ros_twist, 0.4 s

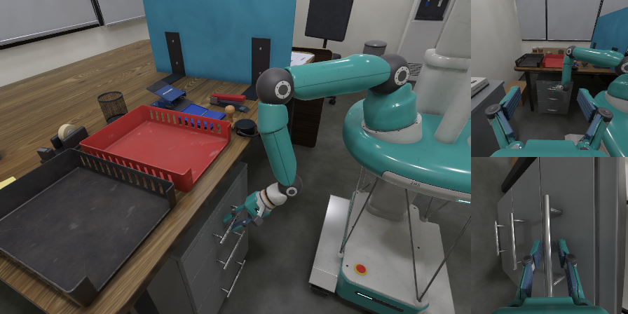R 406 -526 514, 38 -66 -64, 0 -69 72, 30. L 428 77 979, 6 -100 -7, -100 -6 -3, 96. Camera 863 -265 1184, -71 -37 -61, -43 90 -4

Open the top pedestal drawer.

right_twist: {linear: {x: 0.000, y: 0.000, z: 0.000}, angular: {x: 0.00, y: 0.00, z: 0.00}}
right_gripper: {position: 0.000}
left_twist: {linear: {x: 0.000, y: 0.000, z: 0.000}, angular: {x: 0.00, y: 0.00, z: 0.00}}
left_gripper: {position: 0.096}
